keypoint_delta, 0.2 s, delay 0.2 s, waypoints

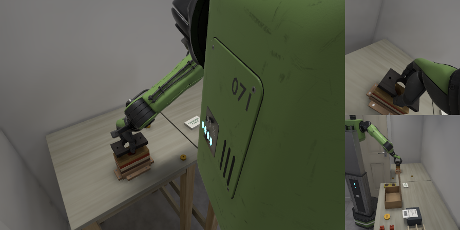R -171 547 532, -2 100 0, -58 -1 81, 55, tips 16 9 124, 20 79 125, 4 79 125, -12 79 122. Base. Camera 686, -1 62 78, 100 2 0

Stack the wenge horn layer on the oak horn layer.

R500506500491500513508501488t499524496i501488498m500492498r500497500 B500500500
